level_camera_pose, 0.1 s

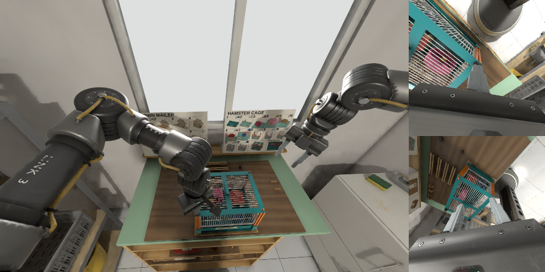R 300 384 347, -30 95 -2, 71 21 -68, 55. L -28 541 231, 0 100 0, -84 0 -55, 0. Base. Camera 1618, 0 63 78, 100 0 0
R575596337470595498571521432055 L493635308500600500416500445000 B500500500

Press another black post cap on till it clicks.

R574608342472596496569517429036 L489627309502600500419501441040
